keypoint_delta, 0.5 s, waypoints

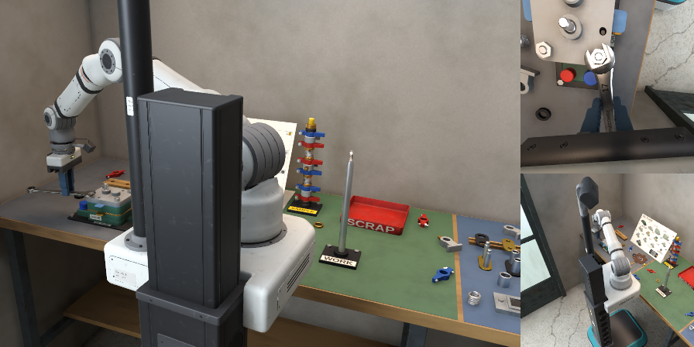R -559 561 1305, -1 100 -2, -14 -2 -99, 18. Base. Camera 1459, 1 35 94, 100 -3 0

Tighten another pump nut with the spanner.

R512499527503500483494501523 B500500500
